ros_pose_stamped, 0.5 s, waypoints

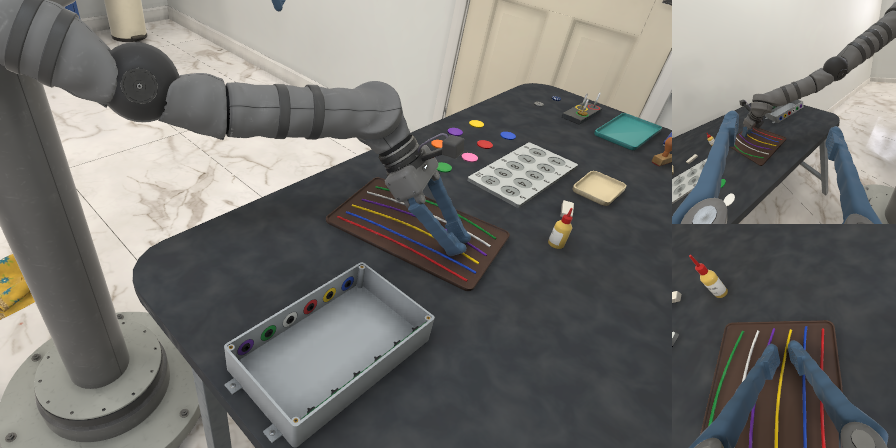R 812 -97 783, 64 -23 -74, -34 -94 0, 14. L 505 268 1058, 16 -98 -14, -94 -10 -34, 124. Camera 652 -747 1308, -5 78 -62, 99 11 6
right_pose: {position: {x: 0.8119, y: -0.0973, z: 0.7826}, orientation: {x: 0.919, y: -0.159, z: 0.357, w: 0.061}}
right_gripper: {position: 0.0141}
left_pose: {position: {x: 0.5052, y: 0.2677, z: 1.0583}, orientation: {x: 0.482, y: -0.582, z: 0.564, w: 0.333}}
left_gripper: {position: 0.1240}

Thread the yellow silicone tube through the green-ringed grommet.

right_pose: {position: {x: 0.8120, y: -0.0975, z: 0.7790}, orientation: {x: 0.919, y: -0.160, z: 0.356, w: 0.062}}
right_gripper: {position: 0.0000}
left_pose: {position: {x: 0.5053, y: 0.2676, z: 1.0583}, orientation: {x: 0.482, y: -0.582, z: 0.564, w: 0.333}}
